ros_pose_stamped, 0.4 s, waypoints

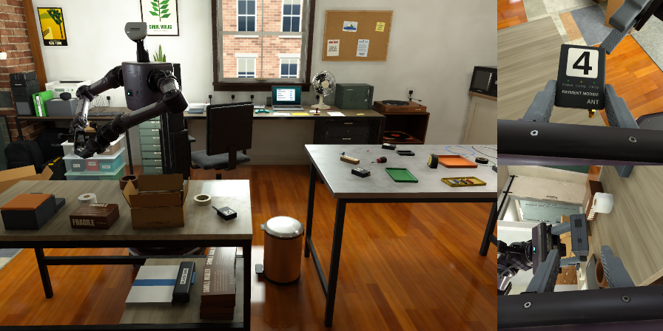R 459 -15 178, 33 93 -17, 15 -22 -96, 49. L 474 78 165, 29 -75 -59, -95 -30 -9, 55. Base. Camera 1158 1778 710, -70 -63 -34, -67 74 1
right_pose: {position: {x: 0.4590, y: -0.0146, z: 0.1779}, orientation: {x: -0.762, y: 0.046, z: -0.177, w: 0.621}}
right_gripper: {position: 0.0494}
left_pose: {position: {x: 0.4738, y: 0.0785, z: 0.1653}, orientation: {x: 0.707, y: -0.544, z: 0.386, w: 0.236}}
left_gripper: {position: 0.0545}
base: {forward: 0.0000, left: 0.0000, turn_left: 0.000}

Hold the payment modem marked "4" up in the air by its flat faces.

right_pose: {position: {x: 0.4753, y: 0.0331, z: 0.1688}, orientation: {x: -0.760, y: 0.044, z: -0.179, w: 0.623}}
left_pose: {position: {x: 0.4738, y: 0.0792, z: 0.1653}, orientation: {x: 0.707, y: -0.544, z: 0.386, w: 0.236}}
left_gripper: {position: 0.0445}
base: {forward: 0.0000, left: 0.0001, turn_left: 0.000}
